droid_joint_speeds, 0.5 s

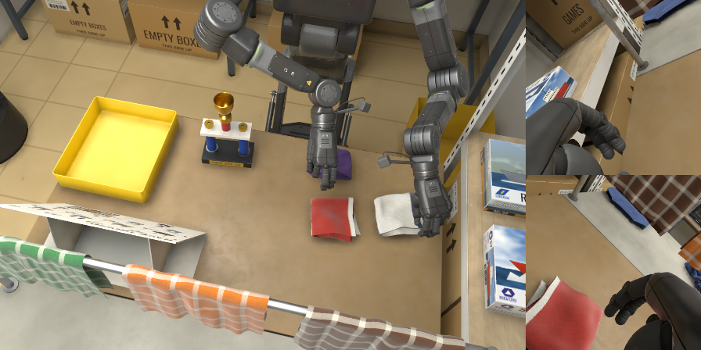R joints 90 2 -116 90 39 -62 100, 493 98 133, 14 3 -99, 97 21 14, 44, tips 15 17 124, 24 77 125, 6 77 125, -10 40 66, -21 39 59. L joints 26 31 -20 92 2 -70 46, 576 356 114, 22 11 -97, -87 -42 -24, 20, tips 15 -29 124, 23 -65 125, 6 -64 125, -10 -41 65, -21 -39 60. Torso joints 392. Base. Camera 1177 70 1173, -53 -11 -84, -22 98 1

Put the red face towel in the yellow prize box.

[-0.44, -0.12, 0.13, -0.37, -0.35, 0.05, -0.15, 0.54, 0.000, 0.000, 0.000, 0.000, 0.000, 0.000, 0.000, 0.000, 0.000, 0.000, 0.000, 0.000, 0.000, 0.000, 0.000, 0.00, 0.00, 0.00, 0.00, 0.00, 0.00, 0.00, 0.79, 0.000, 0.000, 0.000, 0.000, 0.000, 0.000, 0.000, 0.000, 0.000, 0.000, 0.000, 0.000, 0.000, 0.000, 0.000, 0.000, 0.000, 0.000, 0.000]
